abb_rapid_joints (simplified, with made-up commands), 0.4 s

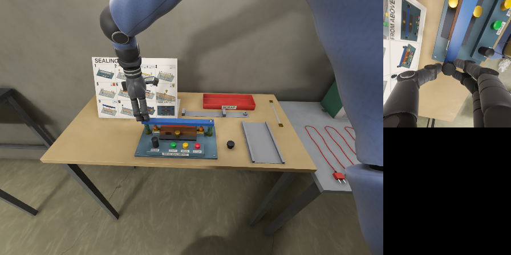R joints 129 -2 -127 98 -47 33 3, 711 161 126, 0 0 -100, -99 -12 0, 23, tips 0 -22 177, 15 24 177, -15 23 177. Torso joints 605. Base. Head -4 43. Camera 139 -7 575, 72 -5 -69, -7 -100 0
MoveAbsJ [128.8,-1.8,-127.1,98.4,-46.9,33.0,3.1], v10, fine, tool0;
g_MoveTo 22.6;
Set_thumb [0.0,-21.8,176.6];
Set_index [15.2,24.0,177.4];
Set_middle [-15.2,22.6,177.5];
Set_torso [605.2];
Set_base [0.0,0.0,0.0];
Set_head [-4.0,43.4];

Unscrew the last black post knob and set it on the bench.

MoveAbsJ [134.0,-5.7,-134.6,99.6,-34.9,36.3,-41.8], v80, fine, tool0;
g_MoveTo 7.7;
Set_thumb [0.0,-9.3,172.2];
Set_index [15.2,17.7,175.7];
Set_middle [-15.2,13.6,174.6];
Set_torso [604.3];
